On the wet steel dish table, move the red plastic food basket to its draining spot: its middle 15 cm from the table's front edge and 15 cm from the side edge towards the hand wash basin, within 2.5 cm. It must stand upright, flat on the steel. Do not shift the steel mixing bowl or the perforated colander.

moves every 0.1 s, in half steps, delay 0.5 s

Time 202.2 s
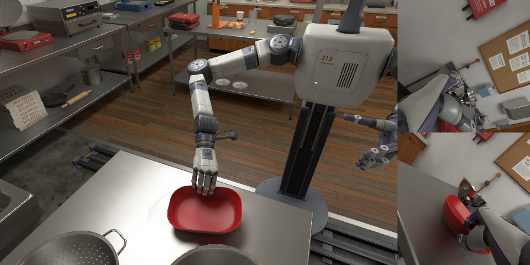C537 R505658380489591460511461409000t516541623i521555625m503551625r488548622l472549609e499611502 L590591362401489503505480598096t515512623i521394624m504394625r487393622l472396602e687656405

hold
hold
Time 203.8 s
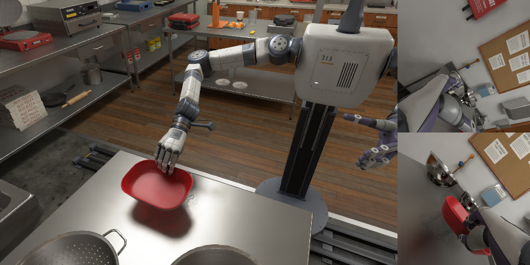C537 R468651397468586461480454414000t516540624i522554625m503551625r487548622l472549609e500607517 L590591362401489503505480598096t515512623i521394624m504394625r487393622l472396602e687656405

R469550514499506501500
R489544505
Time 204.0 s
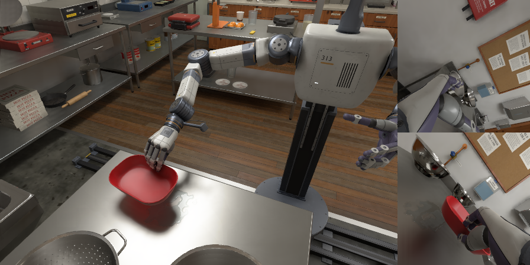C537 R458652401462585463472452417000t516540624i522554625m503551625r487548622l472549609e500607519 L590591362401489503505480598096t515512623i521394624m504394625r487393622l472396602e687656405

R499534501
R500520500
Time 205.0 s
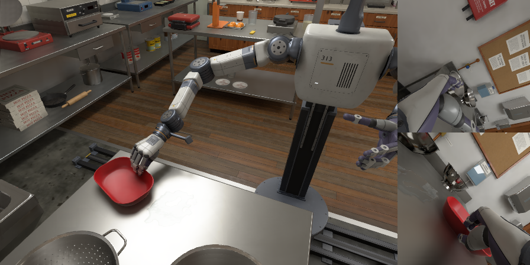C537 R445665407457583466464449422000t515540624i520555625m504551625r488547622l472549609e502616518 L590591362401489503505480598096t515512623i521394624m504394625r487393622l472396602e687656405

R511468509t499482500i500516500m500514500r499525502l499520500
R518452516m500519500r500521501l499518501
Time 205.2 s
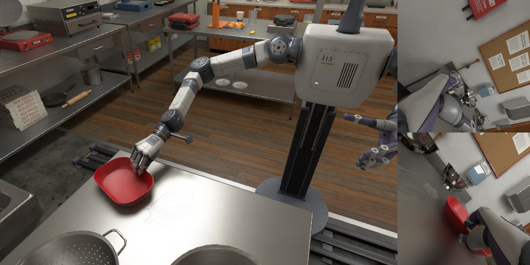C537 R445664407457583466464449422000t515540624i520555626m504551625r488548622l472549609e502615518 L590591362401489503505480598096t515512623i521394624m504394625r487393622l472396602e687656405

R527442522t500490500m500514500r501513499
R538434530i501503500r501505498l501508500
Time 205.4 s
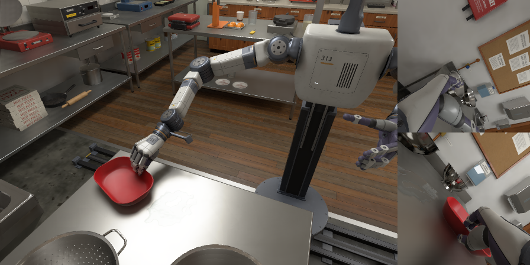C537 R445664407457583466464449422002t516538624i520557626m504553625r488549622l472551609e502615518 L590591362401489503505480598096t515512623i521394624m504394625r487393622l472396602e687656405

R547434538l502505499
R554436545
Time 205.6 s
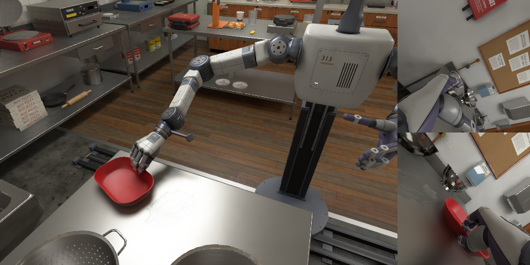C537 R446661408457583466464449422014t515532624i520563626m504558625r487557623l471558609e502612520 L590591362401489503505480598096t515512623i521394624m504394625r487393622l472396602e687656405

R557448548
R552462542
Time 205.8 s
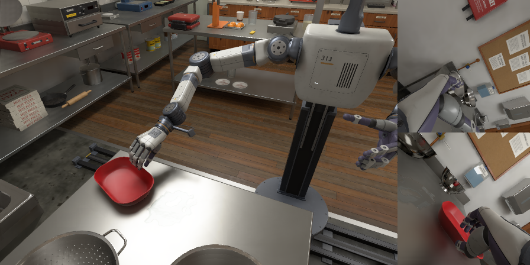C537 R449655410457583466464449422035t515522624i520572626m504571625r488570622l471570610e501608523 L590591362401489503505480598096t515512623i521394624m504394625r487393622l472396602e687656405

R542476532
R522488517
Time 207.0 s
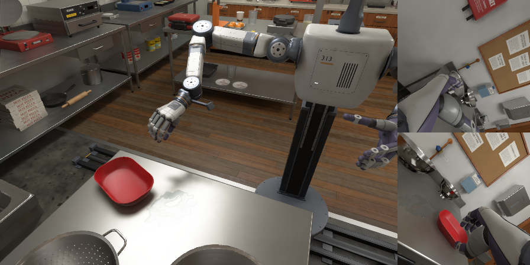C537 R465638423457583466464449422036t515522624i521573626m504572625r488573621l473575609e504581536 L590591362401489503505480598096t515512623i521394624m504394625r487393622l472396602e687656405

hold
hold
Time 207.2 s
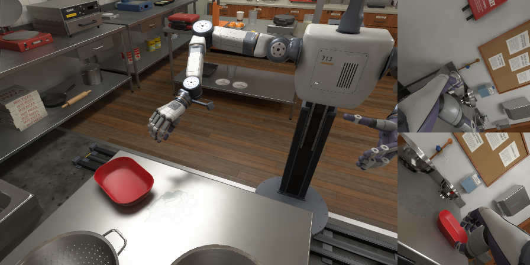C537 R465639423457583466464449422036t515522624i521573626m504572625r488573621l473575609e504581536 L590591362401489503505480598096t515512623i521394624m504394625r487393622l472396602e687656405

hold
hold
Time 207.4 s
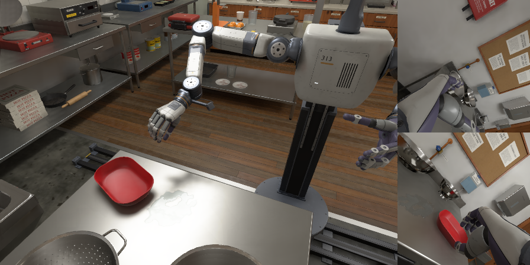C537 R465639423457583466464449422036t515522624i521573626m504572625r488573621l473575609e504581536 L590591362401489503505480598096t515512623i521394624m504394625r487393622l472396602e687656405

hold
hold
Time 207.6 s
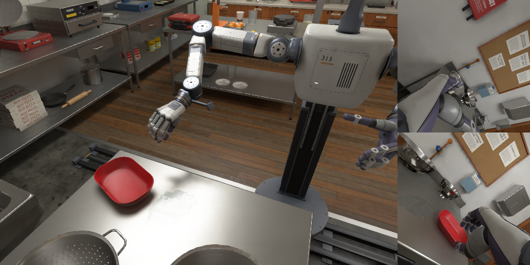C537 R465639423457583466464449422036t515522624i521573626m504572625r488573621l473575609e504581536 L590591362401489503505480598096t515512623i521394624m504394625r487393622l472396602e687656405

hold
hold
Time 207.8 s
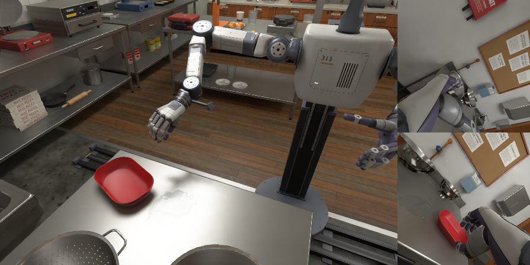C537 R465639423457583466464449422036t515522624i521573626m504572625r488573621l473575609e504581536 L590591362401489503505480598096t515512623i521394624m504394625r487393622l472396602e687656405

hold
hold
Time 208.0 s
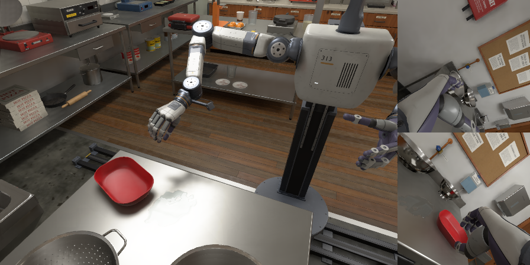C537 R465639423457583466464449422036t515522624i521573626m504572625r488573621l473575609e504581536 L590591362401489503505480598096t515512623i521394624m504394625r487393622l472396602e687656405

done
